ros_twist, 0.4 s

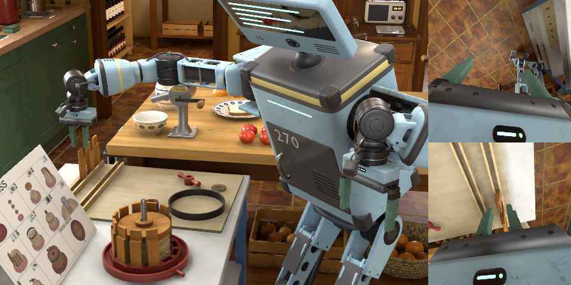R 445 -686 153, 1 0 -100, 67 -75 1, 30. L 306 411 310, -1 0 -100, 0 -100 0, 110. Base. Camera 1270 1205 944, -55 -75 -37, -81 59 0

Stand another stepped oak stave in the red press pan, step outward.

right_twist: {linear: {x: 0.000, y: -0.001, z: -0.071}, angular: {x: 0.01, y: 0.02, z: 0.01}}
right_gripper: {position: 0.030}
left_twist: {linear: {x: 0.000, y: 0.000, z: 0.000}, angular: {x: 0.00, y: 0.00, z: 0.00}}
left_gripper: {position: 0.110}
cmd_vel: {linear: {x: 0.000, y: 0.000}, angular: {z: 0.000}}
